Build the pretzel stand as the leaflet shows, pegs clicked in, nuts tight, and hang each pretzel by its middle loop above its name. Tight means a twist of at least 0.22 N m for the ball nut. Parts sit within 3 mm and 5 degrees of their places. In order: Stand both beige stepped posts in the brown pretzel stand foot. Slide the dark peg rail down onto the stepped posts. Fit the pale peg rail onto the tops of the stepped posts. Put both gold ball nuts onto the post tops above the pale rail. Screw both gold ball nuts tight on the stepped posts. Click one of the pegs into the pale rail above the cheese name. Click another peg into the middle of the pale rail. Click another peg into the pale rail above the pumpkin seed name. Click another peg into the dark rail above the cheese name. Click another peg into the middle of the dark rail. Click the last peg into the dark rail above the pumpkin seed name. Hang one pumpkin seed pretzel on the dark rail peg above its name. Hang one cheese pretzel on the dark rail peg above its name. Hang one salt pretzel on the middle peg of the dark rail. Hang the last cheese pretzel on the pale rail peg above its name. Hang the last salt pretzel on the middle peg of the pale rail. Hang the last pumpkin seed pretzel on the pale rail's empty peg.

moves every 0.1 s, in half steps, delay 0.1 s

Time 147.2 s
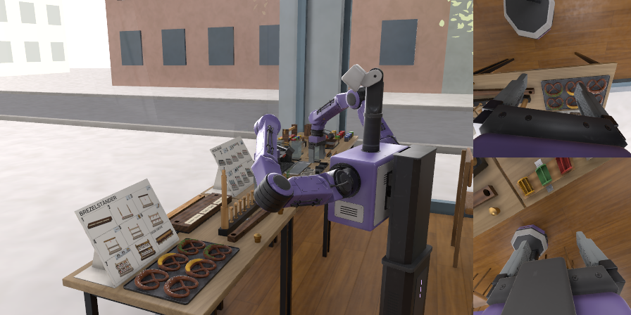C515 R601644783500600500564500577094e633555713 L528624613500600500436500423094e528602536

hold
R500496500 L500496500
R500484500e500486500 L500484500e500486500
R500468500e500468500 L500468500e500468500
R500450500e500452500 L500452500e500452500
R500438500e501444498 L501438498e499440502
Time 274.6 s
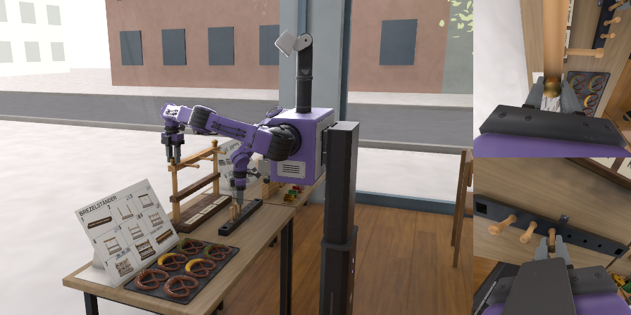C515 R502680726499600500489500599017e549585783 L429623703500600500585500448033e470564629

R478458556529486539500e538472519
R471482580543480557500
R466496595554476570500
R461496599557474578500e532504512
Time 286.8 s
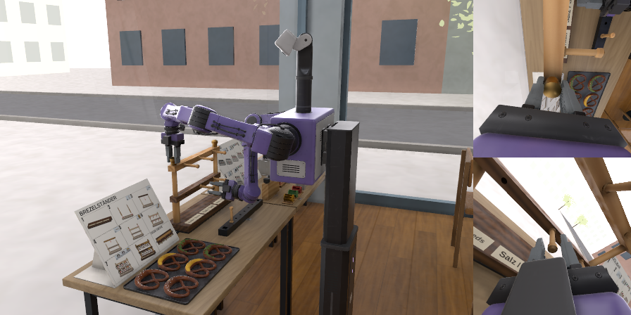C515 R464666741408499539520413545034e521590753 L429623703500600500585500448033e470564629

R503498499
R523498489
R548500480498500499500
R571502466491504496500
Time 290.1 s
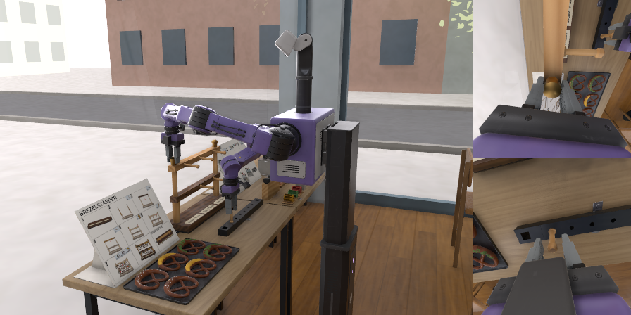C515 R492683703500600500540500592040e542614769 L429623703500600500585500448033e470564629

R500498500500500500460
hold
hold
hold
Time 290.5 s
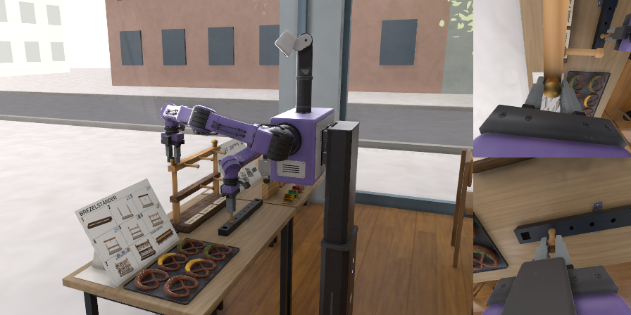C515 R492683704500600500540500592016e542614769 L429623703500600500585500448033e470564629

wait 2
R501476498
R498452499501500503500e498484508
R490434497503502513500
R477434497506508528500
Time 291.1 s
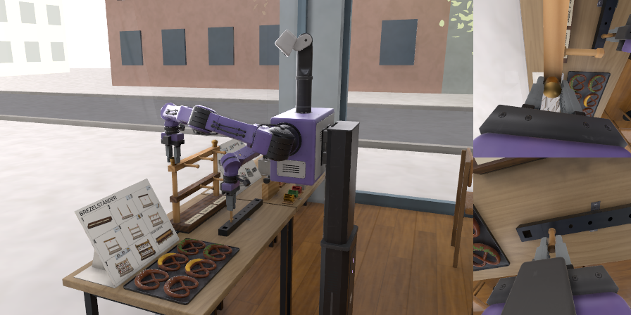C515 R492678703499600500540500592016e542612769 L429623703500600500585500448033e470564629

R454456495512514551500
R435480492517522573500e498506495
R424494491519524588500e498522486
R422494490518526594500e493528479
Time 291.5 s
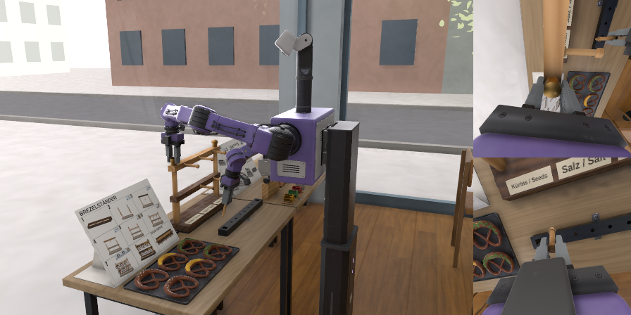C515 R484672703472595509547506588016e541610770 L429623703500600500585500448033e470564629

R424488495516524598500e489530472
R428482497515524599500e482530464
R432480502514522601500e481534457
R439480505514520601500e480538447
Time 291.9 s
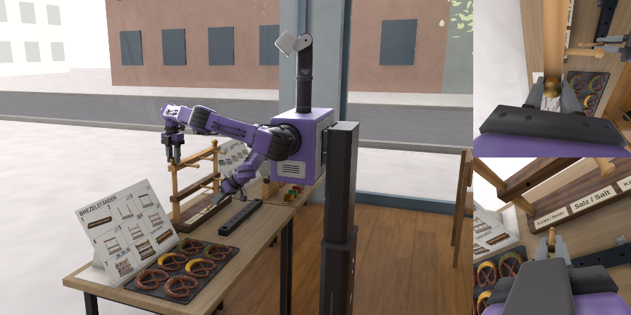C515 R471670702429566524551524582016e540615766 L429623703500600500585500448033e470564629

R447478507514518601500e479540440
R454478511511516598500e481542435
R455480513510512579500
R455486518506508555500
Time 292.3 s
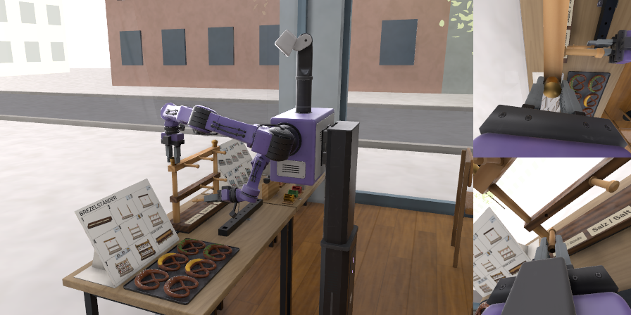C515 R462667704409518537541545580016e536621757 L429623703500600500585500448033e470564629

R466490514504504531500
hold
hold
hold
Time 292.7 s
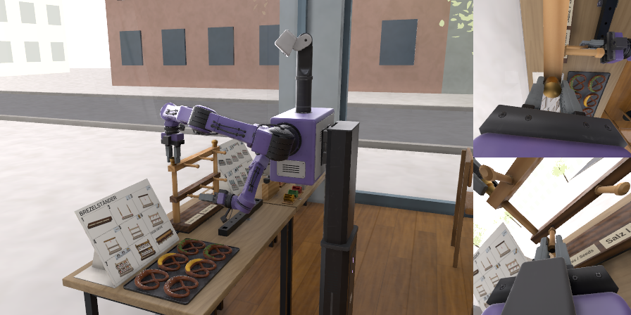C515 R457665706408500539534550580016e535623752 L429623703500600500585500448033e470564629

hold
R496500503500502500500
R492502507501502503500
R484502510
R478500513
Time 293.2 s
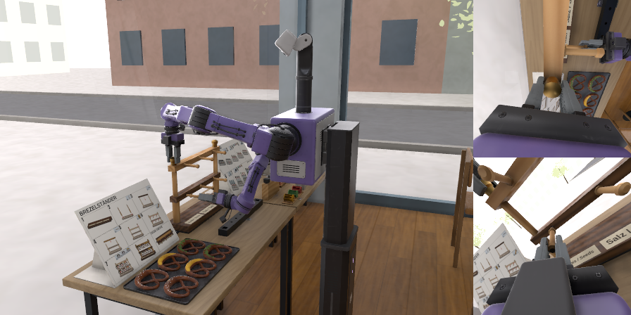C515 R456665707408499540534550580016e534623751 L429623703500600500585500448033e470564629

R470500514
R468498515
R465498516
R465498516
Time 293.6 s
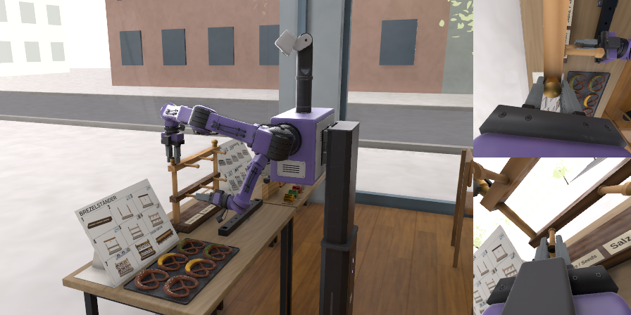C515 R452666709408498540534550580016e534623751 L429623703500600500585500448033e470564629

R472498515
R479498512
R496498504
R506498501
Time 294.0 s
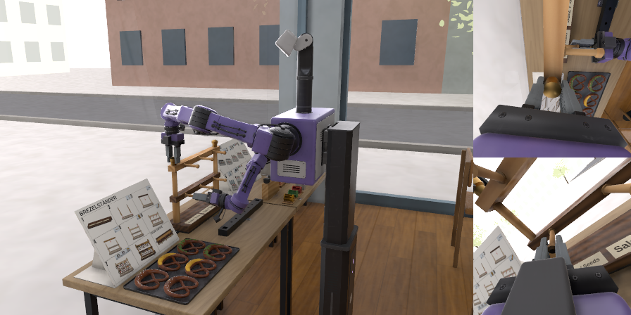C515 R449666710408499540534550580016e533622751 L429623703500600500585500448033e470564630

R507498499
hold
hold
hold
R504500500500500500518 L502500501500500500513
